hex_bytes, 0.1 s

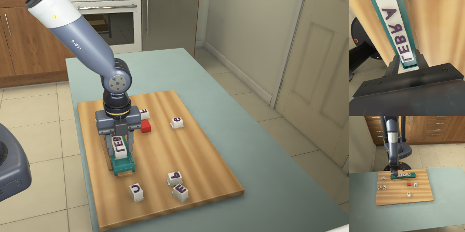R -125 555 655, 0 100 0, 94 0 33, 44. Base. Camera 623, 3 56 83, 100 -5 0

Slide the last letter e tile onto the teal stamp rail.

7F48077BF80080080099E800800800
